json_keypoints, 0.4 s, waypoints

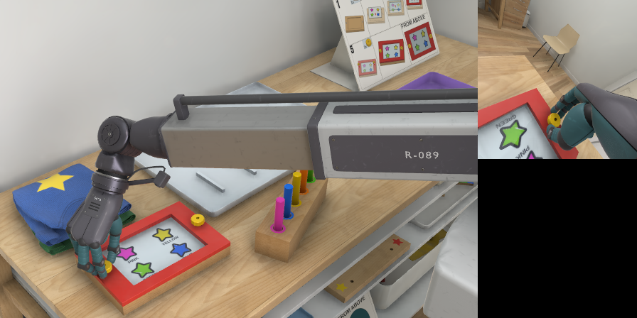R 617 400 55, -1 -1 -100, -34 94 -1, 20, tips 16 30 122, 24 65 123, 6 66 123, -8 30 74, -17 31 65. Base. Camera -114 811 842, 58 -59 -56, -70 -72 3
{"arm": {"points": [618.4, 401.5, 174.6, 623.9, 380.8, 54.8, 610.3, 418.9, 54.5], "thumb": [15.6, 30.0, 121.6], "index": [24.0, 65.2, 123.0], "middle": [6.3, 65.7, 122.9], "ring": [-8.2, 29.8, 73.8], "little": [-16.7, 30.7, 64.9]}, "base": [0.0, 0.0, 0.000]}

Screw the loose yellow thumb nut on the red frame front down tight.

{"arm": {"points": [619.1, 402.6, 175.5, 612.0, 390.7, 55.6, 624.3, 412.7, 55.4], "thumb": [15.9, 40.9, 118.6], "index": [22.9, 59.8, 122.1], "middle": [5.9, 58.9, 121.0], "ring": [-8.1, 28.1, 67.4], "little": [-15.6, 29.9, 60.0]}}
